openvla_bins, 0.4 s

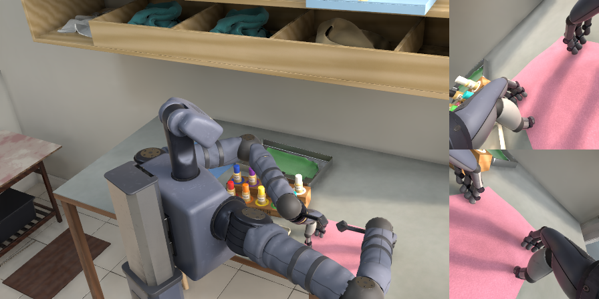R 451 324 1537, 8 84 53, 39 -52 76, 47, tips 14 15 124, 21 77 125, 4 77 125, -12 78 122, -28 79 109. L 288 287 1626, 13 86 50, -63 46 -63, 46, tips 14 -16 125, 21 -77 125, 4 -77 125, -13 -77 122, -28 -80 109. Base. Camera 1128, -10 -85 -52

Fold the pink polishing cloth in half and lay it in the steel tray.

128 128 128 128 128 128 98 127 128 128 128 122 128 128 123 128 128 122 128 128 120 128 127 128 128 130 128 127 93 128 126 128 128 133 128 128 133 128 128 135 128 128 132 128 128 128 128
